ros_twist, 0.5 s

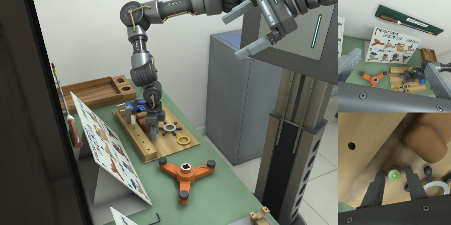R 372 -390 26, 0 1 -100, -82 -57 0, 35. L 482 27 590, 51 -65 -56, -57 -75 34, 110. Base. Camera 1062 406 843, -58 -59 -56, -71 71 -2

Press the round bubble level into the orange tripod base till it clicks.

right_twist: {linear: {x: 0.001, y: 0.009, z: 0.018}, angular: {x: 0.00, y: 0.00, z: 0.01}}
right_gripper: {position: 0.011}
left_twist: {linear: {x: 0.000, y: 0.000, z: 0.000}, angular: {x: 0.00, y: 0.00, z: 0.00}}
left_gripper: {position: 0.110}
cmd_vel: {linear: {x: 0.000, y: 0.000}, angular: {z: 0.000}}
